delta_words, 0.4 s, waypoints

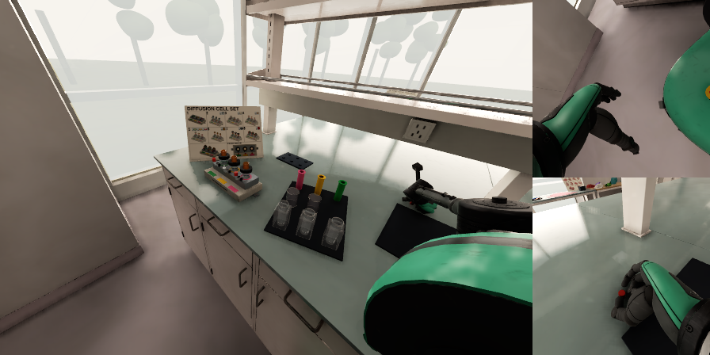R 668 480 595, 14 77 63, 98 1 -22, 12, tips 18 28 106, 17 66 108, 6 43 75, -10 40 66, -21 39 60. L -310 919 -184, -7 98 -20, 46 -14 -87, 96, tips 15 12 123, 21 -106 124, 4 -106 125, -13 -107 122, -28 -104 102. Base. Head -32 28. Camera 1338, 3 55 84, 100 -5 0

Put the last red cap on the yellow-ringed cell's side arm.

R right 0 close 9t500505500i501491500m500500500r500500500l501500500 L right 0
